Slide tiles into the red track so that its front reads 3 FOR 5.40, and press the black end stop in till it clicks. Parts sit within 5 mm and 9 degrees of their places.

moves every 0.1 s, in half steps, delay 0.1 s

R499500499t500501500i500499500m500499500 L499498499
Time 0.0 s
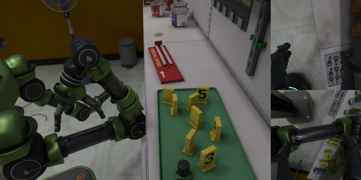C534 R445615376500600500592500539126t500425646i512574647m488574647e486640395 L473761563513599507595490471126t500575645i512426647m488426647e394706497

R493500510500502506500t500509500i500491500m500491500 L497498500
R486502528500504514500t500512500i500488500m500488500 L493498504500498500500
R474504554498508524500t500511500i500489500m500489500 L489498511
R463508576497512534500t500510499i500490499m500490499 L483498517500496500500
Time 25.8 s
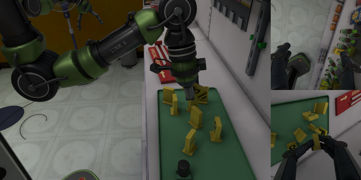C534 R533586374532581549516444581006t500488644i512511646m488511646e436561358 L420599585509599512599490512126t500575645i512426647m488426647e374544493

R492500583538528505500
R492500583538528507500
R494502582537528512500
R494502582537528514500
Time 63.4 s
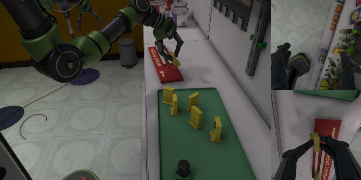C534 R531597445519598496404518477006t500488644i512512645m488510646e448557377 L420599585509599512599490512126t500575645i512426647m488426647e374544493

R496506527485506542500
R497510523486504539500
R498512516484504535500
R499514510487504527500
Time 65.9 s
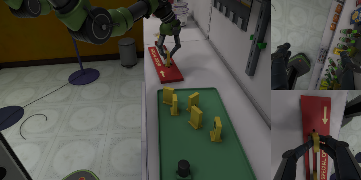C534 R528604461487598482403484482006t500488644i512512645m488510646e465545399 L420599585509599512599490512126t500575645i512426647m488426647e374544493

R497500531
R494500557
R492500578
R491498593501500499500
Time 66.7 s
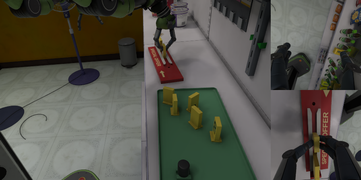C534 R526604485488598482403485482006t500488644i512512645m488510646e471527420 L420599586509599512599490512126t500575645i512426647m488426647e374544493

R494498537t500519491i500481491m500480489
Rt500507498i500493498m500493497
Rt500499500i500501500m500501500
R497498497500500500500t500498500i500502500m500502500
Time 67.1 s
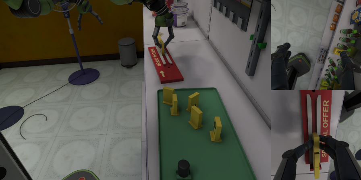C534 R526604490488598482403485482008t500487644i512513646m488511646e473518426 L420599585509599512599490512126t500575645i512426647m488426647e374544493

Rt500497500i500503500m500503500
Rt500496500i500504500m500504500
Rt500492500i500507500m500509500
Ri500505500
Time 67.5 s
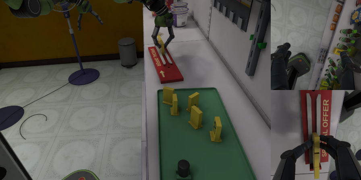C534 R526604491488598482403485482021t500480644i512519646m488517646e473516427 L420599586509599512599490512126t500575645i512426647m488426647e374544493

Rt500496501
Ri500501501
hold
hold
hold
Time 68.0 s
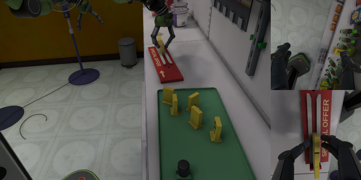C534 R526604491488598482403485482026t500478645i512521647m488521646e473516427 L420599586509599512599490512126t500575645i512426647m488426647e374544493

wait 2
R499476493
R499456490500500497500
R499444479503498492500
R497444466504498482500
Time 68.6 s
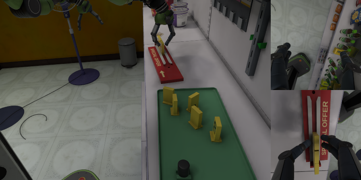C534 R526598489491598483402488482026t500478645i512521647m488521646e471523423 L420599586509599512599490512126t500575645i512426647m488426647e374544493

R499458445504502473500
R501470429506508466500
R502484428512506461500
R502494436519502459500
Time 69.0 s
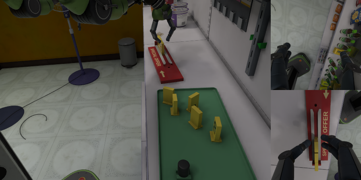C534 R526593481507599487401505484026t500478645i512521647m488521646e462540410 L420599585509599512599490512126t500575645i512426647m488426647e374544493

R500498449523492461500
R499500459526484463500
R499500467526478466500
R499500470526474466500
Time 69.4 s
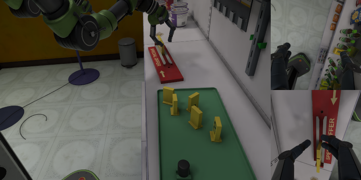C534 R527593474528596502406528480026t500478645i512521647m488521646e452552394 L420599585509599512599490512126t500575645i512426647m488426647e374544493

R499500473524470468500t500499500
R500500472521468468500
R500500469519468468500
R502502462514468466500
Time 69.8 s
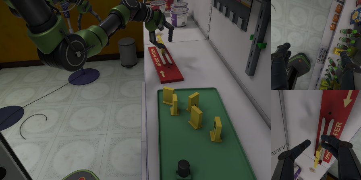C534 R528593470545586522420550468027t500477645i512521647m488521646e445558379 L420599585509599512599490512126t500575645i512426647m488426647e374544493

R502502453510468465500
R503502446506468463500
R503502438500468463500
R503502432496468462500
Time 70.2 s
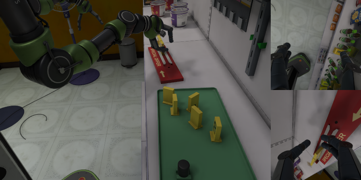C534 R529593461557575534439566456027t500477645i512521647m488521646e437560365 L420599585509599512599490512126t500575645i512426647m488426647e374544493

R505502428492468463500
R506502427489468463500
R506500427488468465500
R508500425483468466500
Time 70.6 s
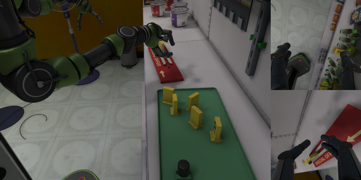C534 R530593451564566540461573444027t500477645i512521647m488521646e429561355 L420599585509599512599490512126t500575645i512426647m488426647e374544493

R508498425480468469500
R508500422478466472500
R508502422473466476500
R508500422470466479500
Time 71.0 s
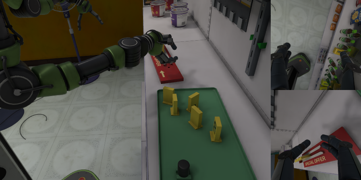C534 R532593439566559545486570430027t500477645i512521647m488521646e422560351 L420599585509599512599490512126t500575645i512426647m488426647e374544493

R508500422469468483500
R508500422466468486500
R508502425465470490500
R508500425463470491500
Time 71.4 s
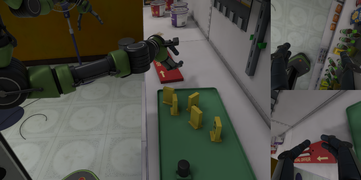C534 R533593426564562546506556417027t500477645i512521647m488521646e419560353 L420599585509599512599490512126t500575645i512426647m488426647e374544493

R508500428460470494500
R509500429460470497500
R509498432459472501500
R509498432458474502500
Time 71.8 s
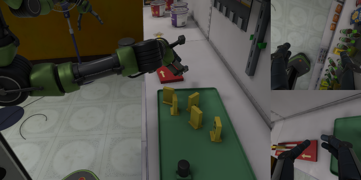C534 R535593415558570542523535409027t500477645i512521647m488522646e422560356 L420599585509599512599490512126t500575645i512426647m488426647e374544493

R508498434458476505500
R508498434458476508500
R508498434457478511500
R509496435456478512500
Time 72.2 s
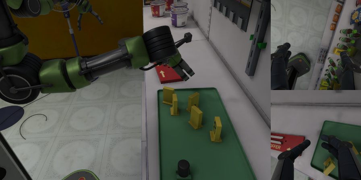C534 R536593404550581531535514407027t500477645i512521647m488522646e429561358 L420599585509599512599490512126t500575645i512426647m488426647e374544493

R509498435457480514500
R510498434457482517500
R509498432459484521500
R510496434459486524500
